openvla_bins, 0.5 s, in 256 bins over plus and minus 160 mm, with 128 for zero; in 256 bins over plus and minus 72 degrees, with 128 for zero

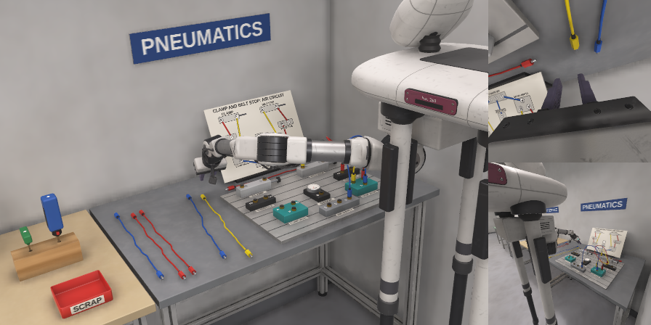R -139 51 1966, -18 47 86, -94 19 -30, 31. Base. Camera 892, -6 -92 -39

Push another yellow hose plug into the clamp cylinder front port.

119 160 127 134 123 128 73 128 128 128
